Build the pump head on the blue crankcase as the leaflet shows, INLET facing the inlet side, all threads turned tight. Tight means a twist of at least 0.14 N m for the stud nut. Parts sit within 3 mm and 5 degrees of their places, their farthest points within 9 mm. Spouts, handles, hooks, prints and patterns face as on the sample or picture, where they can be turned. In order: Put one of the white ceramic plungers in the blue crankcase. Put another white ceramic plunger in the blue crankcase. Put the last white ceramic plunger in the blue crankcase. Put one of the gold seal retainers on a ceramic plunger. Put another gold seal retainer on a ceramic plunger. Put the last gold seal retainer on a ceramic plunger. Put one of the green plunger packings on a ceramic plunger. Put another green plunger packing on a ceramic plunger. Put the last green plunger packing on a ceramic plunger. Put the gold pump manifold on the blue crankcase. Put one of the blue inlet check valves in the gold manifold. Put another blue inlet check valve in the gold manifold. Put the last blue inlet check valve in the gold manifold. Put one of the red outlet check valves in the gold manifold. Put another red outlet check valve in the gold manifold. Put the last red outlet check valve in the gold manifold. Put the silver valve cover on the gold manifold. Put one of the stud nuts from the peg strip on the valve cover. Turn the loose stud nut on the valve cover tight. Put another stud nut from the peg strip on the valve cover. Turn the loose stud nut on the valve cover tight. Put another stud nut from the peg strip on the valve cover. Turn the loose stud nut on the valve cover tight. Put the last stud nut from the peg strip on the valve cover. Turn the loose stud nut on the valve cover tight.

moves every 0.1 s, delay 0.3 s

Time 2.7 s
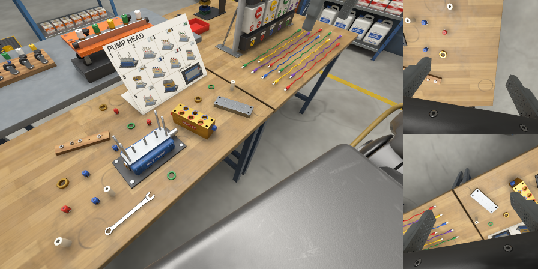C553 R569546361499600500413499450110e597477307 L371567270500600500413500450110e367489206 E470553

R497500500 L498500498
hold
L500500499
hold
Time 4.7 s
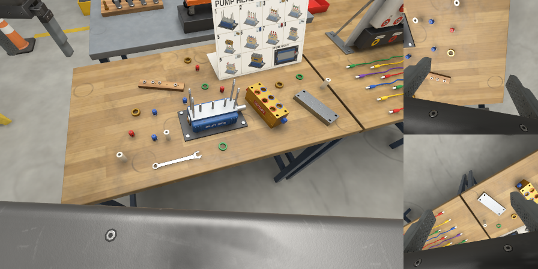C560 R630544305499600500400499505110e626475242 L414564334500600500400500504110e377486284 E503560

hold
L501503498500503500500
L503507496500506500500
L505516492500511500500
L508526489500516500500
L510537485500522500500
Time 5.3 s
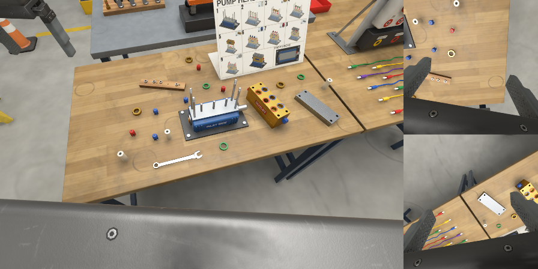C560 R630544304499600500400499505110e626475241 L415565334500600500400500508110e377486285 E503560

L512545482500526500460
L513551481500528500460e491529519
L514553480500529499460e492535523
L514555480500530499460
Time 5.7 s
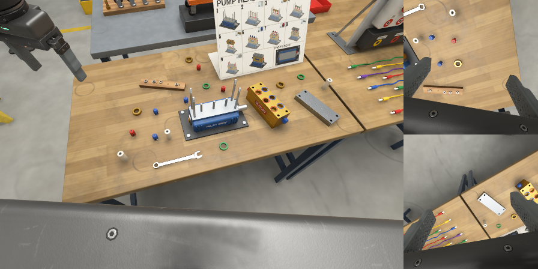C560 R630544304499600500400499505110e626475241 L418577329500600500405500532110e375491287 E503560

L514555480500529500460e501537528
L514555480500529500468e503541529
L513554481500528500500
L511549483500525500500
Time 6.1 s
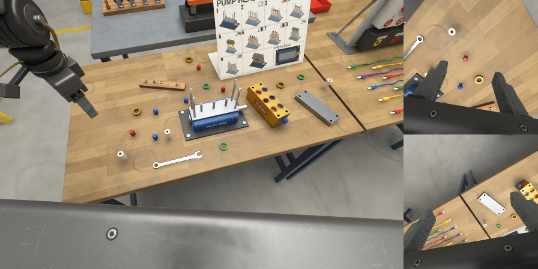C560 R630544304499600500400499505110e626475241 L424599321500600500427500568058e373503296 E503560

L510544485500521500500
L508538488500517499500
L507533490500514499500
L504524494500509500500e504526509
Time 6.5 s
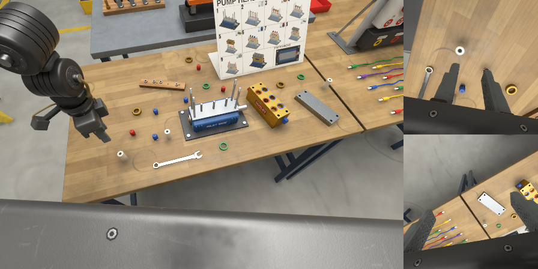C560 R630544304499600500400499505110e626475241 L429620314499600500457500590033e376519308 E503560

L502516496501505500500e502520505
L501507498501502500500e498513501
L501502499e498506500
L500500500e500502500
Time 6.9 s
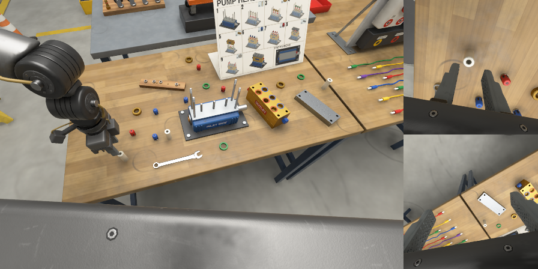C560 R630544304499600500400499505110e626475241 L431632311500600500473500596033e379531314 E503560

Le500498500
hold
hold
L500503499
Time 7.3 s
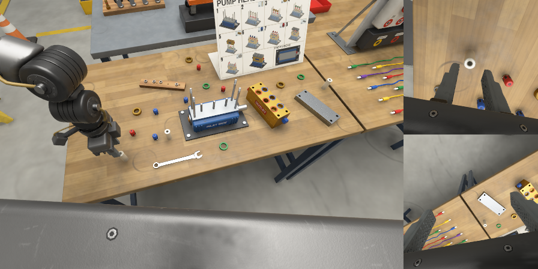C560 R630544304499600500400499505110e626475241 L432634310500600501474499597033e379535314 E503560

L500507499499500500500
L499514499
L499519499
L499520499
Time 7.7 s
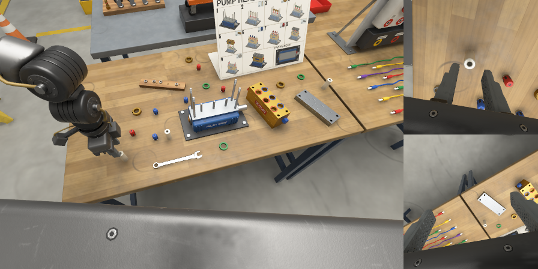C560 R630544304499600500400499505110e626475241 L432634310500600500474500597033e379534314 E503560

L500517499
L500513500
L500509500
L500505500
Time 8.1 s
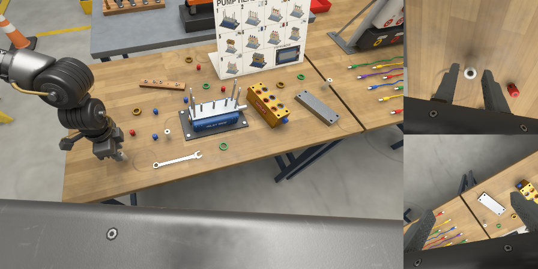C560 R630543304499600500400499505110e626475241 L431641310500600500474500597033e379540315 E503560

hold
hold
L500499500500500500466
hold
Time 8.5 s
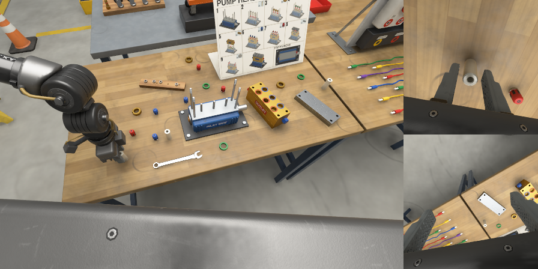C560 R630544304499600500400499505110e626475241 L431645310500600500474500597033e379544315 E503560

hold
hold
hold
hold
L500494500
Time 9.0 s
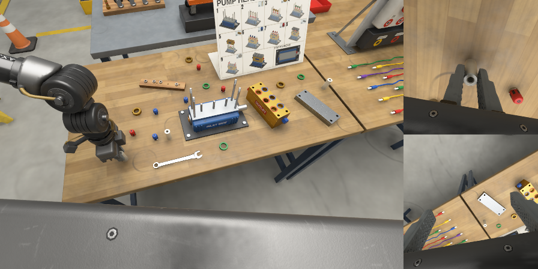C560 R630544304499600500400499505110e626475241 L431645310500600500474500597019e379544315 E503560

L501486500
L505474503
L512464507
L523458513e522461509
L532455519e530457511
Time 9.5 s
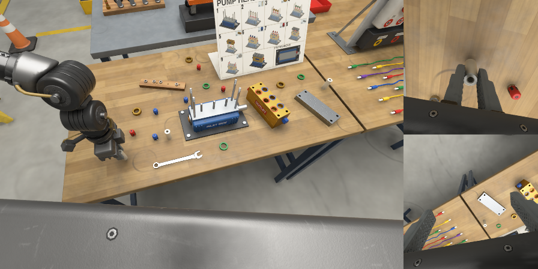C560 R630543304499600500400499505110e626475241 L432641310500600500474500597018e379542315 E503560

L539455523e536460511
L543457525e538464509
L545461526e540468508
L547464527
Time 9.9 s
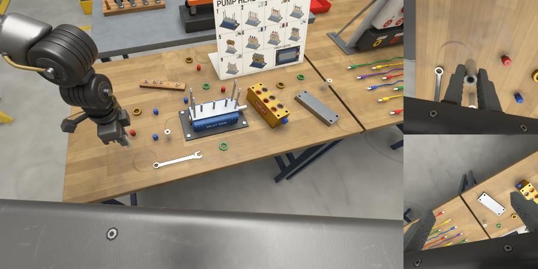C560 R630544304499600500400499505110e626475241 L441624316500600500474500597018e387528318 E503560

L548466528
L549468529
L550472530
L551475530e550485503
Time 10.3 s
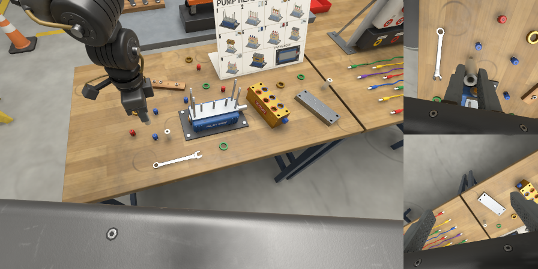C560 R630543304499600500400499505110e626475241 L460608327500600499474500597018e403514321 E503560

L551481530e552489502
L549487529
L542498524
L532509519
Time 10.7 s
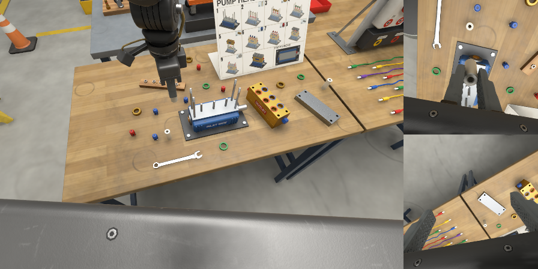C560 R630544304499600500400499505110e626475241 L481597339500600499474501597018e422507323 E503560

L518521512
L508530507
L503535502
L500535500
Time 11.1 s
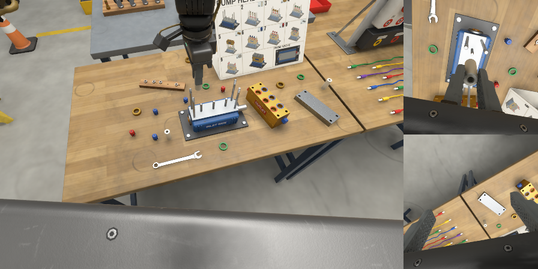C560 R630544304499600500400499505110e625475241 L496597348500600499474501597018e441508324 E503560

L499528500
L500520500e501511503
L500510500
hold
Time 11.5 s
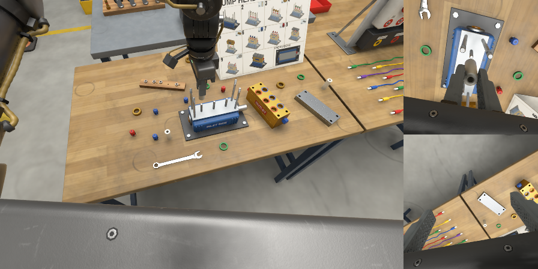C560 R630544304499600500400499505110e626475241 L498611349500600499474501597018e445518328 E503560

hold
hold
hold
L500501500
L500503500501501500500
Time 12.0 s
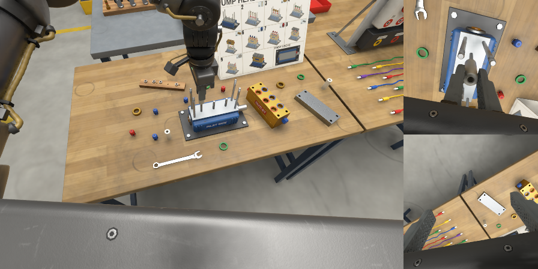C560 R630544304499600500400499505110e626475241 L498615349500600500474500597018e445521329 E503560

L500505500
L500506500
L500506500
L500506500
L500506500
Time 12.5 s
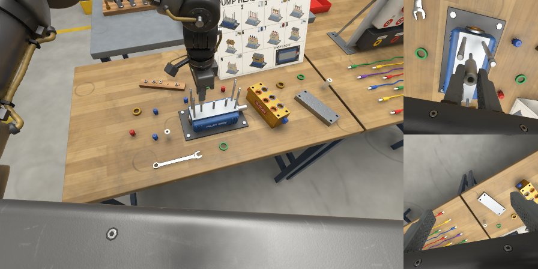C560 R630544304499600500400499505110e626475241 L498616349500600501475499597018e445521329 E503560

L500506500
L500506500
L500506500
L500506500
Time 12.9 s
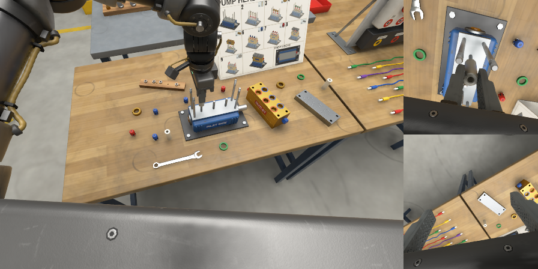C560 R630544304499600500400499505110e626475241 L498619349500600500475499597018e446523329 E503560

L499505500
L499505500
L500506500
L500507500
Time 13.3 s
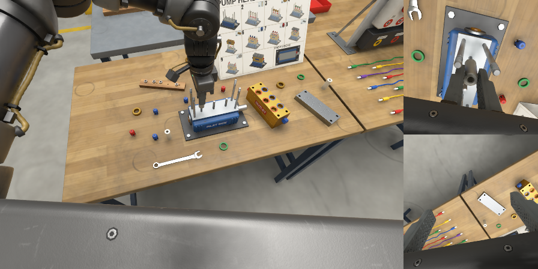C560 R630544304499600500400499505110e626475241 L498621349500600500475500597018e446525330 E503560

L500506499
L500506500
L500505500
L500506500
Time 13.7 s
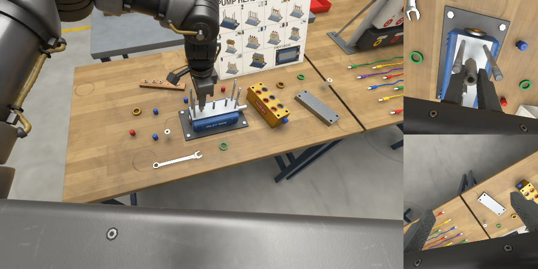C560 R630544304499600500400499505110e626475241 L498624349500600500475500597018e446527330 E503560

L500506500
L500506500
L500505500
L500505500
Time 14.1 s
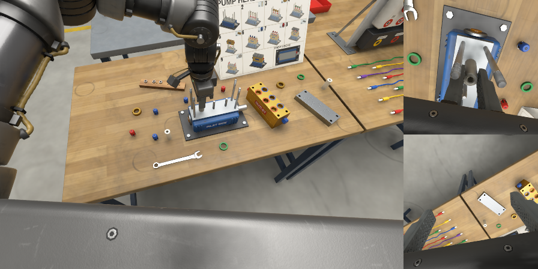C560 R630544304499600500400499505110e626475241 L498626349500600501475499597018e446529330 E503560

L500500500
hold
L500500500
hold
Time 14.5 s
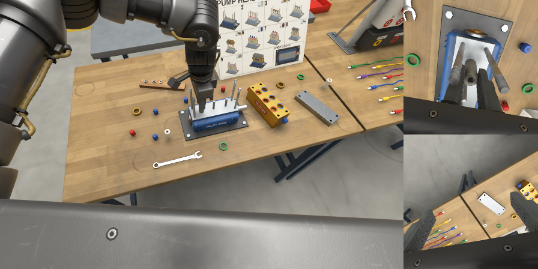C560 R630544304499600500400499505110e626475242 L498628350500600501475499597018e447530331 E503560

hold
hold
L500500500500500500510
hold
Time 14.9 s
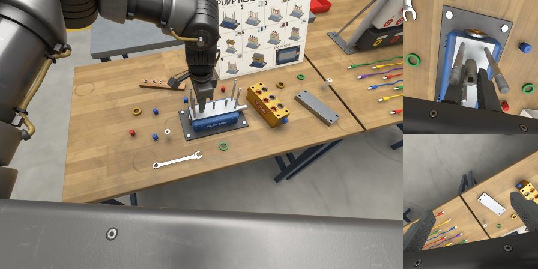C560 R630544304499600500400499505110e626475241 L498627349500600500475500597018e446530330 E503560

hold
hold
hold
L499496500
L499490500
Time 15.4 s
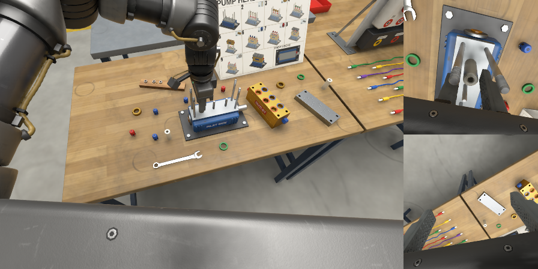C560 R630544304499600500400499505110e626475241 L498627349500600500475499597028e446530330 E503560

L500478500
L500466499
L499457498
L497453497
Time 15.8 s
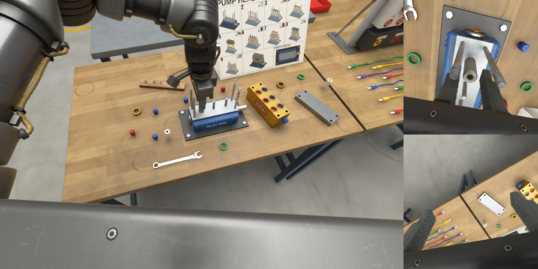C560 R630544304499600500400499505110e626475241 L498625349500600501475499597028e446529330 E503560

L492460495e488471492
L485474491e483478494
L477490486e474488497
L467504481500499500505
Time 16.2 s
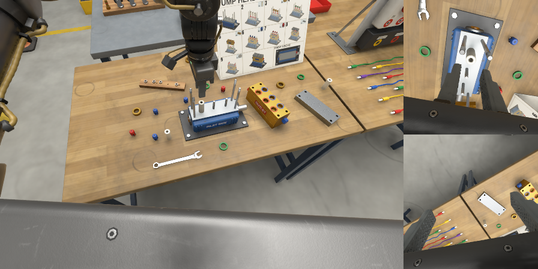C560 R630544304499600500400499505110e626475241 L497607349500600501475499597028e443518328 E503560

L461520477
L458533475
L461542476
L468544480
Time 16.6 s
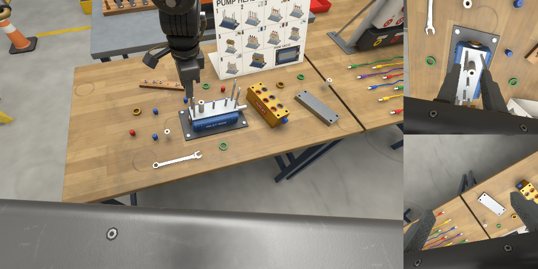C560 R630544304499600500400499505110e625475241 L487605342500600501474499597033e433512327 E503560

L476544485e481529505
L484540490e491525504
L491531495
L495523497
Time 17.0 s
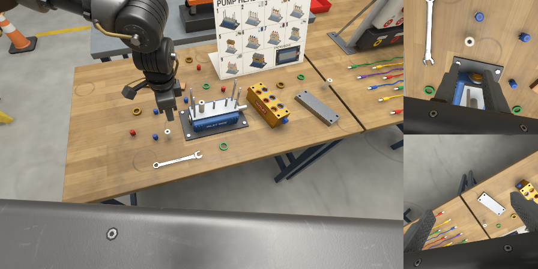C560 R630544304499600500400499505110e626475241 L472622333500600501474499597033e419523329 E503560

L498513499
hold
hold
hold
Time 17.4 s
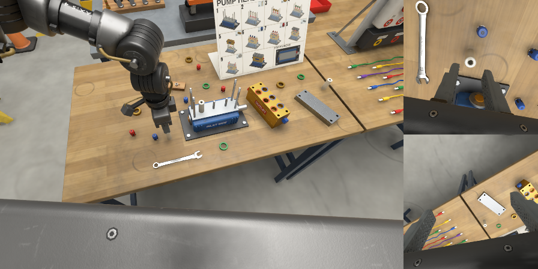C560 R630544304499600500400499505110e626475241 L468633331500600501474499597033e417532330 E503560

L500503500
L500507500499500500500
L500514499
L500519499
L499520499
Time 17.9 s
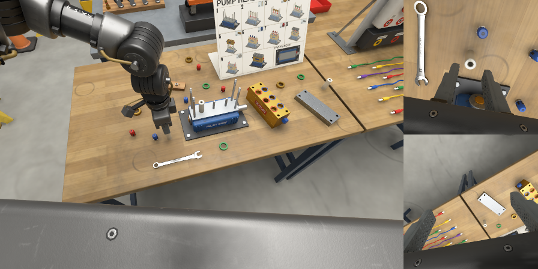C560 R630544304499600500400499505110e625475241 L468634331500600501474499597033e417533330 E503560

L499517500
L500513500
L500509500
L500505500
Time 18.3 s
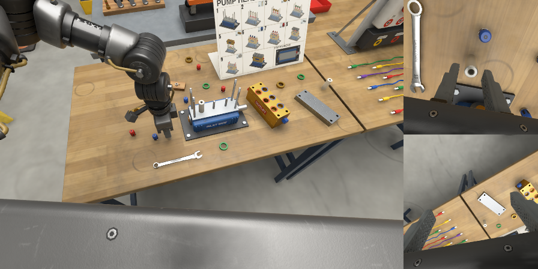C560 R630544304499600500400499505110e626475241 L468641331500600500474500597033e417539331 E503560

hold
hold
L500500500500500500466
hold
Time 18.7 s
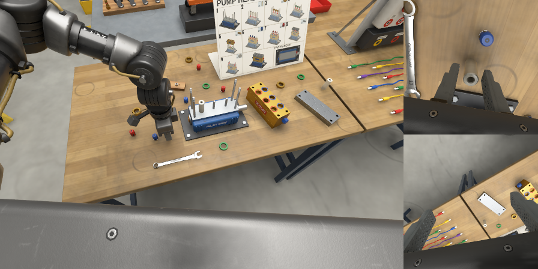C560 R630544304499600500400499505110e626475241 L468645331500600500474500597033e418542331 E503560

hold
hold
hold
hold
hold
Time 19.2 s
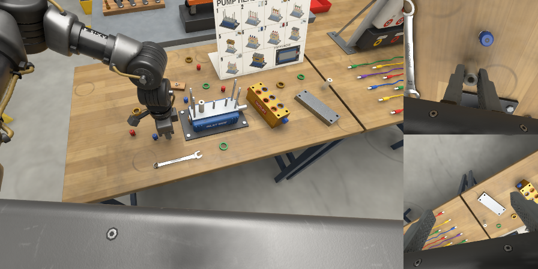C560 R630544304499600500400499505110e626475241 L468646331500600500474500597019e418542331 E503560

hold
L500494500
L500487500
L501476500
L502467499e499472497
L505455498e501462495
L510448497
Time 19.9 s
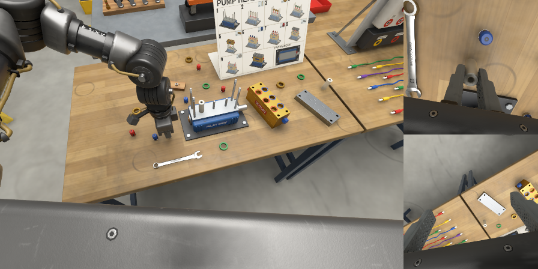C560 R630544304499600500400499505110e626475241 L468643331500600500474500597018e417540331 E503560

L518446497
L525448497
L534454499
L540462502
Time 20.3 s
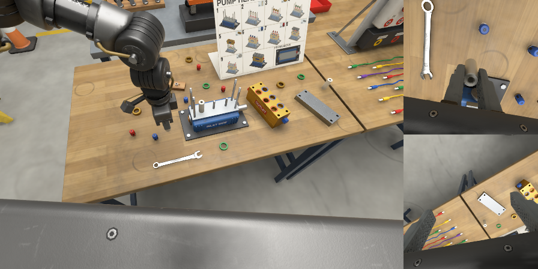C560 R630543304499600500400499505110e626475241 L471626330500600500474500597018e417527329 E503560

L543473507e538481496
L543484513e540489497
L542495522e540499499
L539504529e540507500
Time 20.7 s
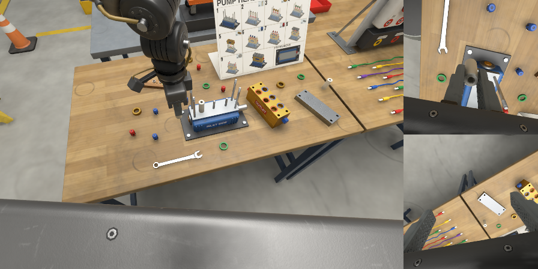C560 R630543304499600500400499505110e626475241 L483607330500600500474500597018e427514327 E503560

L532511533e536512500
L524516533
L517520530
L512521525
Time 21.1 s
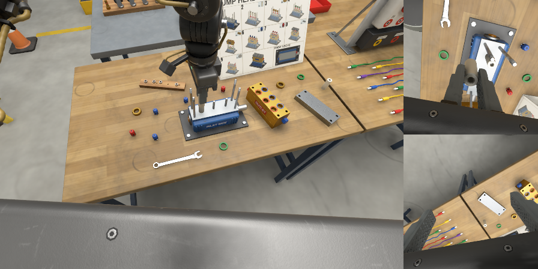C560 R630544304499600500400499505110e626475241 L500604338500600499474501597018e444513326 E503560

L506519516
L502515508
L500509503
hold
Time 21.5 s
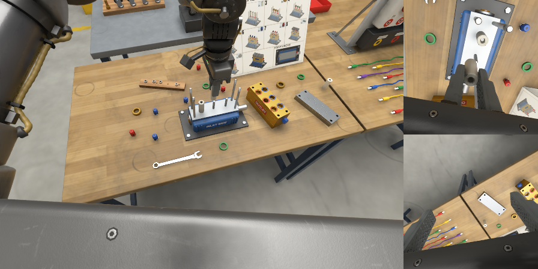C560 R630544304499600500400499505110e625475241 L509611350500600499474501597018e456520326 E503560

hold
hold
L499501500
L499503500
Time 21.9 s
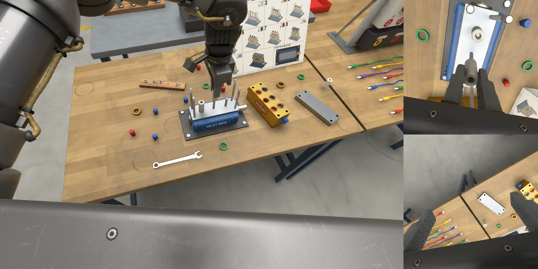C560 R630544304499600500400499505110e626475241 L510615352500600500474500597018e458523327 E503560

L499505500
L499506500
L500506500
L500506500
L500506500
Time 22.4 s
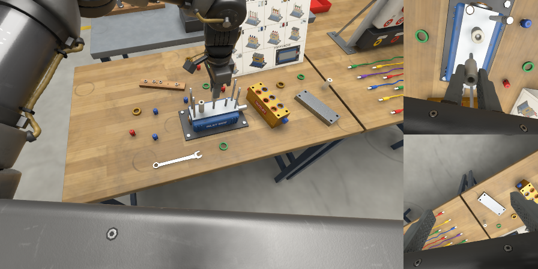C560 R630544304499600500400499505110e626475241 L509616352500600500474500597018e457524327 E503560

L500506500
L499506500
L499506500
L499506500
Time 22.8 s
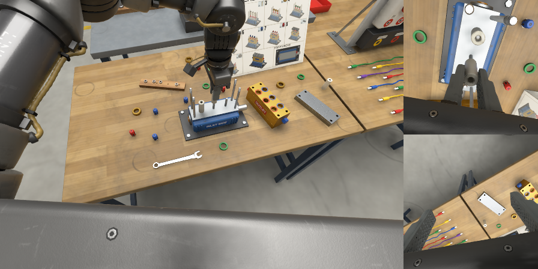C560 R630544304499600500400499505110e625475241 L509619352500600500474500597018e458526327 E503560

L500506500
L500505500
L500505500
L500506500
